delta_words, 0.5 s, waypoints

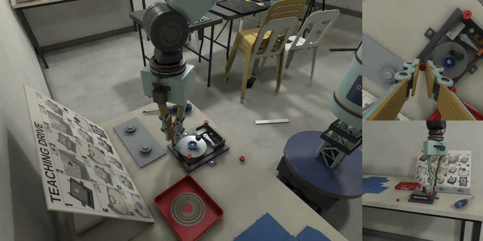R -39 506 480, 0 100 0, 90 0 -43, 14. Base. Camera 1360, -2 68 73, 100 3 0

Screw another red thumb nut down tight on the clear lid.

R away 1 cw 47 close 7 B500500500
